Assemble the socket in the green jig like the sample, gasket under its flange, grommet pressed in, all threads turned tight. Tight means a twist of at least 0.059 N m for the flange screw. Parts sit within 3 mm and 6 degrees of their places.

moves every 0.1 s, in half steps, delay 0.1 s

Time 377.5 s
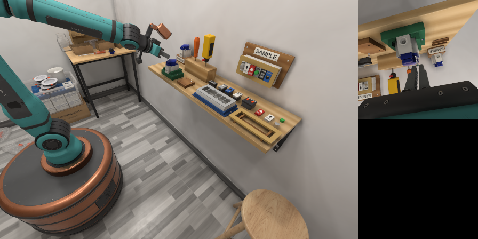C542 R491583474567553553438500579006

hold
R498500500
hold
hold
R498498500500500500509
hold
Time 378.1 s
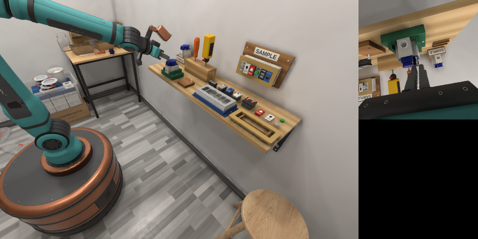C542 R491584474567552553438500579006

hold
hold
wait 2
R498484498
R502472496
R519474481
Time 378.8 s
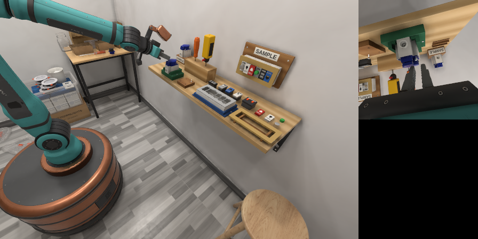C542 R491583473567552553438500579015

R540488462
R565504439498500502500
R582512424
R590524418496502504500
R590540418496502504504
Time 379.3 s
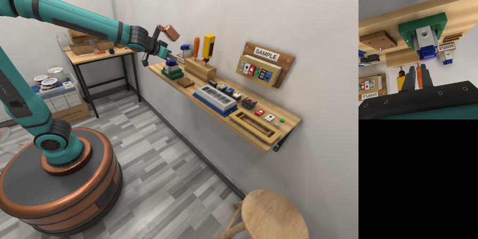C542 R504583461566554552438500579015

R588554426496502504500
R581562434496500504500
R569558447
R554544459
R531526475
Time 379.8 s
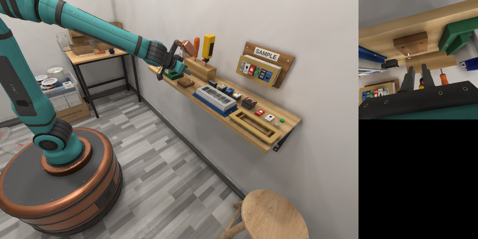C542 R521595448565557551438500578019

R513510489
hold
hold
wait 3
R502504504
R506512506
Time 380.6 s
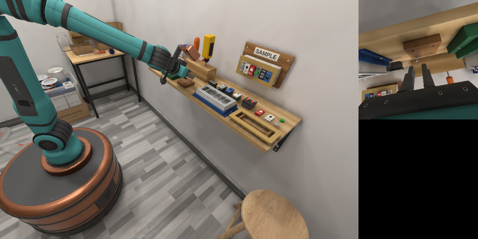C542 R523597446565557551438500579019

R506516506
R504514504
R500508502
hold
hold
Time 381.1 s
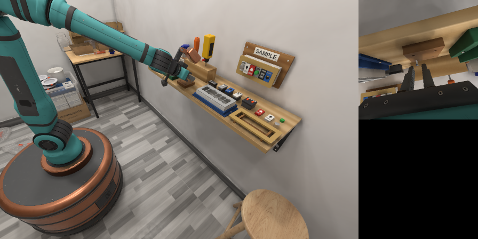C542 R524600447565557551438500579019

hold
R498496500500502500496
hold
R498496500500500500496
hold
R498498500500500500497
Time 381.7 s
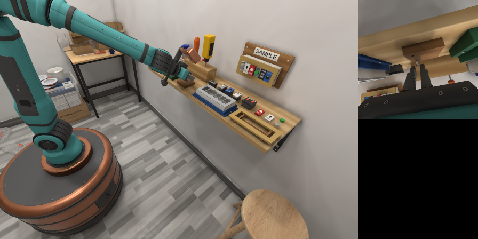C542 R524600447565557550439500579012

hold
R496498500500500500497
R498498500
hold
hold
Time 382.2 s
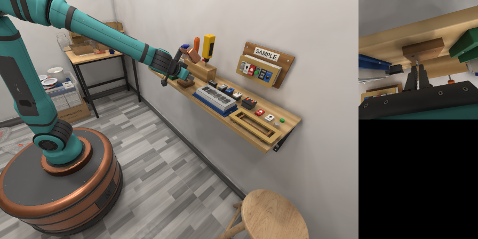C542 R524600447565557550439500579006

R498492500
R498486500
R498478500498500500506
R496474502
R488454503
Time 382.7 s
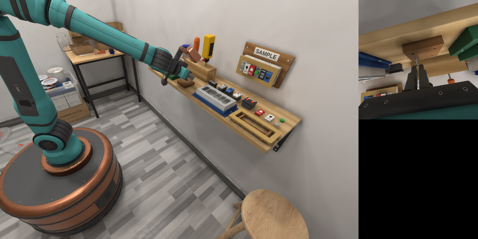C542 R524598447565557550439500579006

R476432509
R445410521
R414406538
R391420559
R386440575
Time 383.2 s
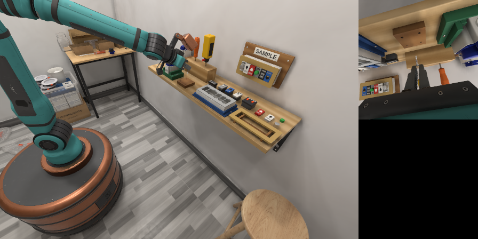C542 R514583451565557550439501579006

R402468579
R423486570
R452498546502498500500
hold
hold
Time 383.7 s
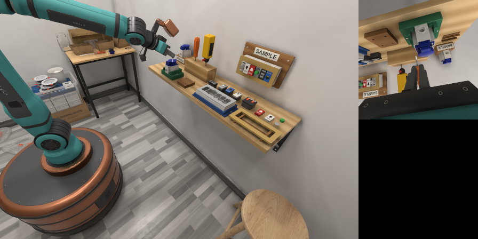C542 R497578466565557550439501579006

hold
hold
R498510500500500498500
R498520500
R498528500500500496500
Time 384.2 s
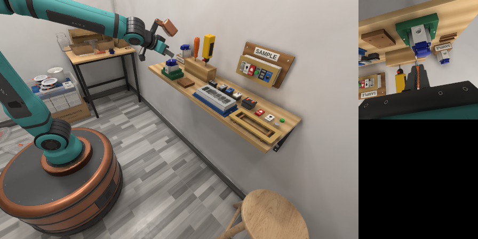C542 R497579466565557551438501579006

R498528500
R498522500
R498516500
hold
hold
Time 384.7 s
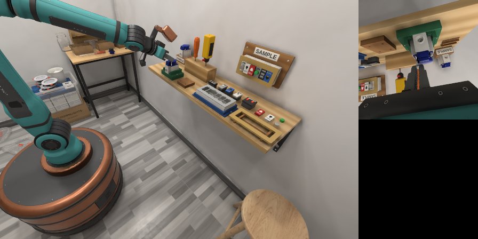C542 R497584466566556551438501579006

hold
R498498498500500500510
R498498498500500500509
hold
R498496500
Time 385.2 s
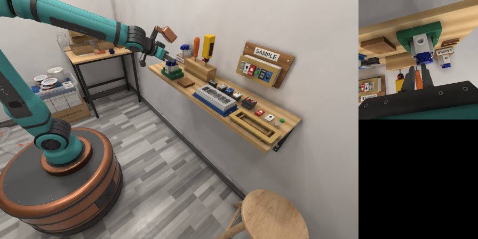C542 R497584466566556551438501579015

hold
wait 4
R498484500
R504472500
R528460497494500510500
R560458493485500519500
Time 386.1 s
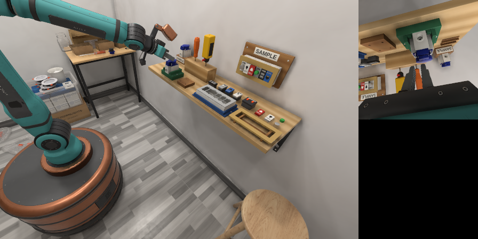C542 R498581466565557550438501579015

R597454487474500531500
R619450482470502539510
R629444478466502542500
R627442480466504542540
R611448481470502537540
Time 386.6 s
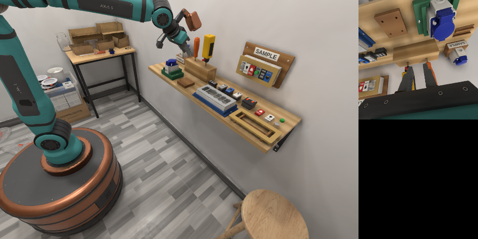C542 R522570463546582535438500579046

R589456484477502529520
R553470490485502517500
hold
R502494500
hold
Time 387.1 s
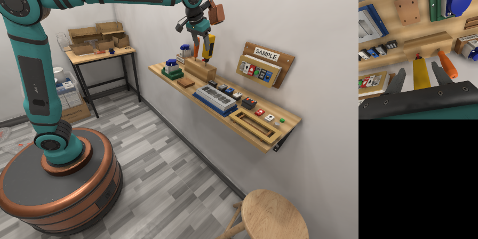C542 R534565460534591525439501580066

hold
hold
hold
R510504510
R523512521
R535520530
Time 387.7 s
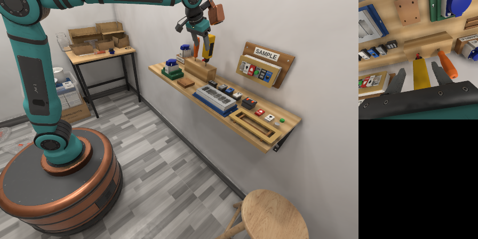C542 R535565461534590525439501580066

R537522530500498500494
R535520530
R531518526
R521512519
hold
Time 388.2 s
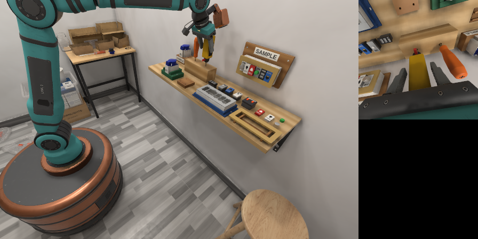C542 R543570467534591526439501579060

hold
R498498500
R498498500502500500460
R498498500502500500460
R498498500500500500460
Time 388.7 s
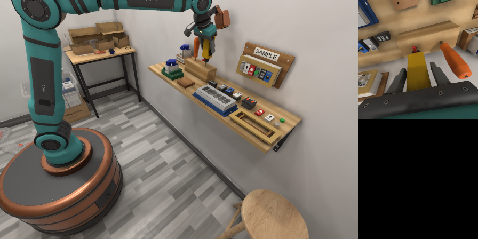C542 R544571468534590526439500579042

R498498500500500500490
R498498500500500500490
R498498500500500500490
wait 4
R498482500
R498464500
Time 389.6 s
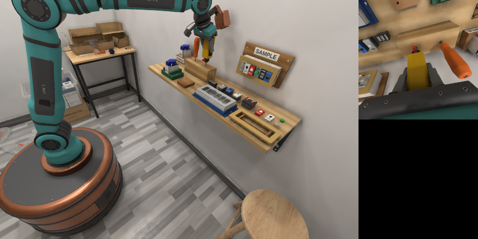C542 R544570468534590526439500579042

R498436500
R496416498
R494402498
R486400499
R452408500
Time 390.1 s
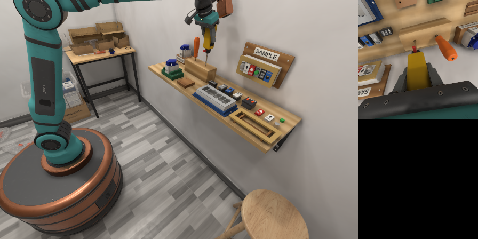C542 R544557468534590526439500579042

R414420500
R382432500
R368446502
R367484508
R371516516
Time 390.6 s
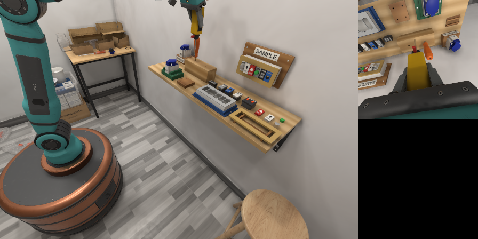C542 R521542469534590526439500579042

R389534519500498502500
R413532516
R448520508
hold
hold
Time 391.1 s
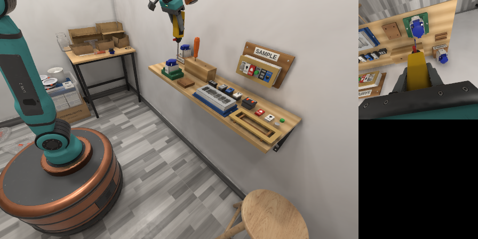C542 R505548472533591526438500579042

hold
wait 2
R496504500
R498514500498502500500
R498520500
R498518498
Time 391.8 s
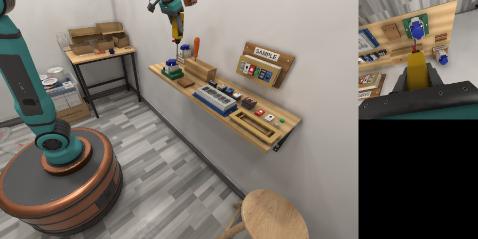C542 R505551472533591525439500579042

R498514498
R498510498
R500510500
R500508500
R500508500
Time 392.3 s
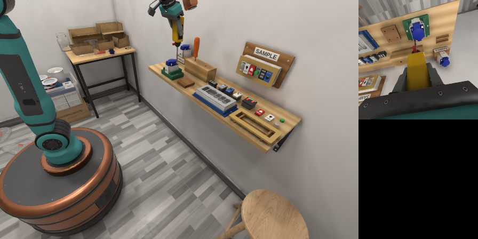C542 R504553472533591525439501579042

hold
R500510500
hold
hold
hold
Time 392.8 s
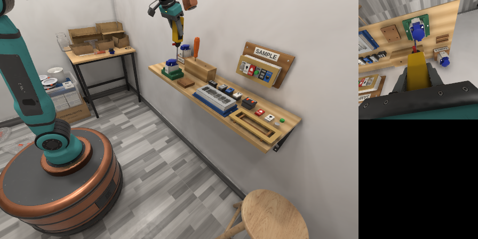C542 R504553472534591525439501579042

R500510500
hold
R500510500
hold
R500510500500500500500
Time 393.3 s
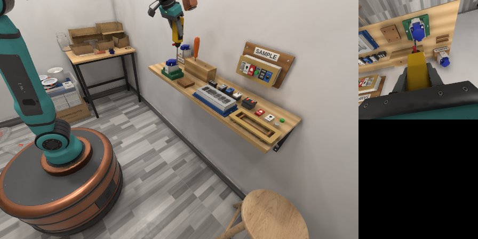C542 R504554472534591525439501579042

hold
hold
R500510502
hold
hold
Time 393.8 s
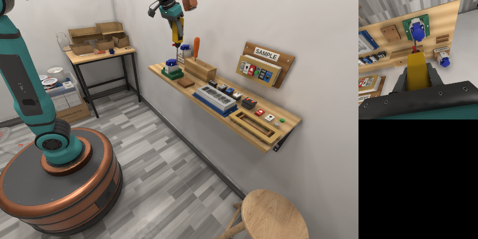C542 R504554472534591525439501579042

R500510500
hold
hold
R500510500
hold
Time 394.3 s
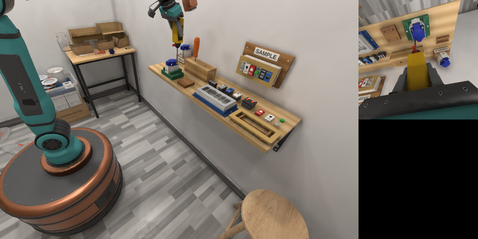C542 R504555472534591525439501579042

hold
hold
hold
hold
hold
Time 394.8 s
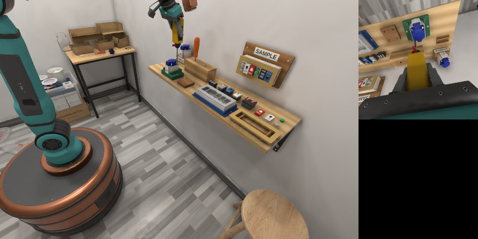C542 R504555472533591526438501579042

hold
hold
hold
hold
hold
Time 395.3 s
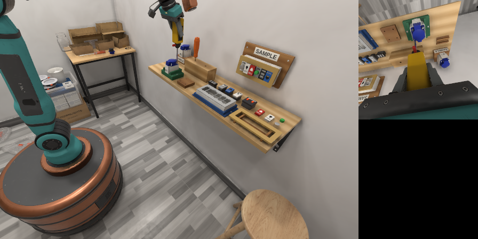C542 R504555472533591526437501578042

hold
R500504500
R498500500
R498498500502498500500
R498498500502494500500
R498498500502490500500
R498496500500488500500
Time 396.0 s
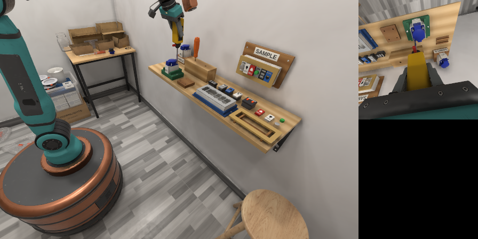C542 R505555472532591527435500576042

R498490500
R498482500
R496466500
R488454499
R464460502500506500500
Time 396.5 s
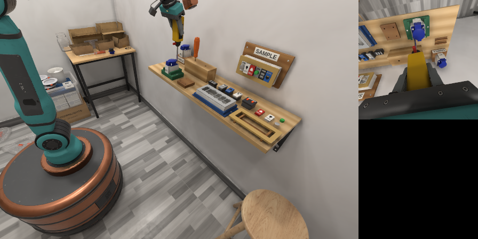C542 R504551472531591528432500574042

R438474505500512500500
R426488506500514498500
R432496505502512498500
R456498502
hold
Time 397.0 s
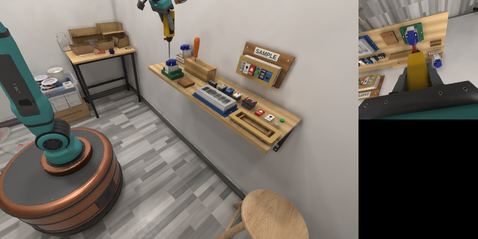C542 R492548473534590526439501579042

R492496500500500502500
hold
hold
R498506498500502500500
R498514500
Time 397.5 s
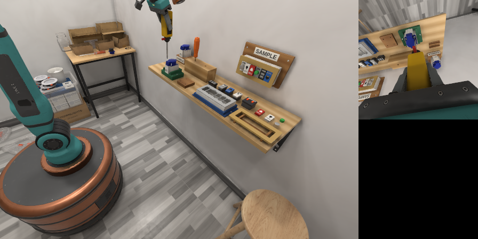C542 R491548474533591526439500579042

R498520500500504500500
R498518500
R498514500
R500512500
R500512500
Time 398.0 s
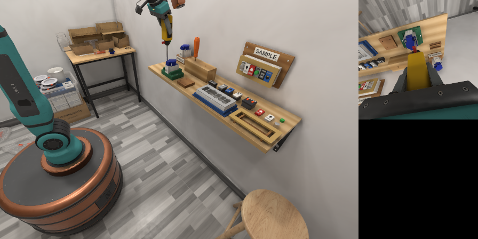C542 R491553474534591525440500580042

R500512500
hold
R500512500500500500500
hold
hold
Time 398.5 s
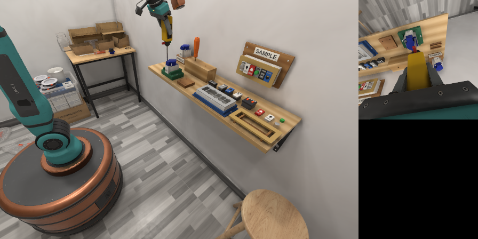C542 R491553474534591525440501580042

hold
R500512502
hold
R500512500
R500512500
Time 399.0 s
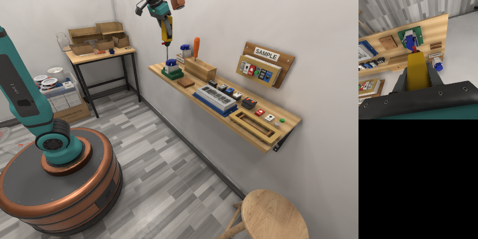C542 R491554474534591525440501580042

hold
hold
hold
R500512500
hold
